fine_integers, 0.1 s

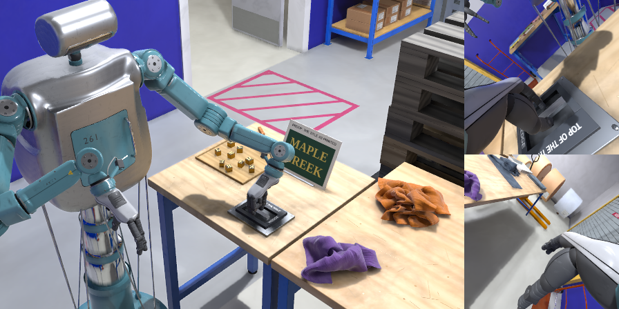R 449 -164 279, 0 0 -100, 100 0 0, 96, tips 15 -12 123, 21 106 124, 4 106 125. L 397 384 28, -1 1 -100, 0 100 1, 12, tips 15 -28 124, 15 -65 126, 7 -44 71. Base. Camera 1453 -781 1274, -60 59 -54, 71 71 -1
44872,-16449,27877,-22217,-22209,-8,9600,1502,-1202,12307,2122,10562,12426,404,10631,12533,39738,38413,2842,-74,-31347,-149,1183,1515,-2775,12440,1504,-6540,12568,651,-4377,7058,0,0,0

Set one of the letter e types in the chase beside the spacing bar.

44870,-16451,27877,-22217,-22209,-7,9600,1500,-1198,12309,2123,10560,12426,403,10630,12534,39669,38346,4041,-73,-31349,-146,1175,1492,-2761,12441,1474,-6536,12566,649,-4373,7201,5,1,-1
